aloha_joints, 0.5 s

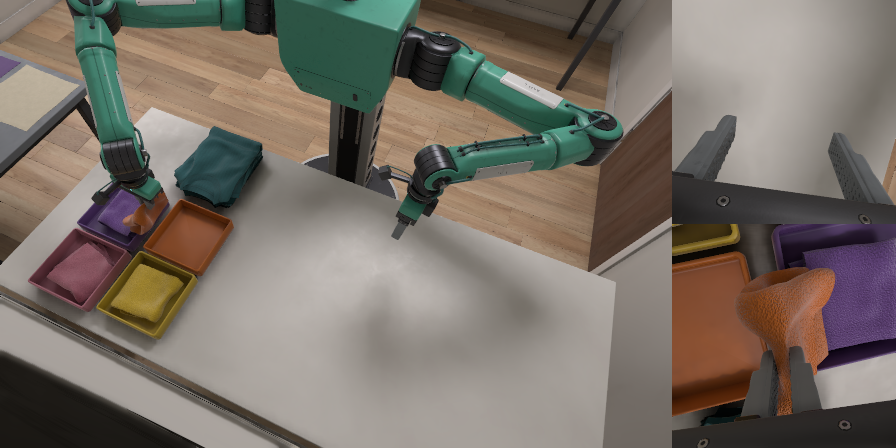R joints 107 45 -122 94 -85 74 -134, 623 -326 126, 0 -13 -99, -1 -99 13, 11. L joints 98 77 -95 131 93 -84 -41, 435 326 204, 8 -10 -99, -99 9 -9, 79. Torso joints 610. Base. Camera 974 341 1049, -47 -17 -86, -40 92 4
[1.708, 1.338, -1.652, 2.283, 1.618, -1.458, -0.720, 0.72, 1.859, 0.791, -2.137, 1.642, -1.485, 1.298, -2.337, 0.10, 0.610, 0.000, 0.000, 0.000]

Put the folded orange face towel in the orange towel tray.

[1.709, 1.339, -1.651, 2.283, 1.619, -1.459, -0.720, 0.72, 1.862, 0.674, -2.181, 1.645, -1.516, 1.317, -2.218, 0.07, 0.610, 0.000, 0.000, 0.000]
